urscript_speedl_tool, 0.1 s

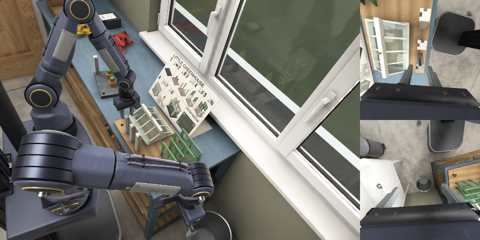R 122 739 259, 0 100 0, -42 0 91, 110. L -112 916 779, 0 100 0, -84 0 -55, 36. Base. Camera 1845, 12 76 64, 99 -16 0

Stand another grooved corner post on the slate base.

speedl(in_tool([0.000, 0.000, 0.000, 0.00, 0.00, 0.00]), a=5) # right
rq_move(0) # right
speedl(in_tool([0.000, -0.006, 0.108, 0.00, 0.00, 0.00]), a=5) # left
rq_move(170) # left
set_base([0.000, 0.000, 0.00])
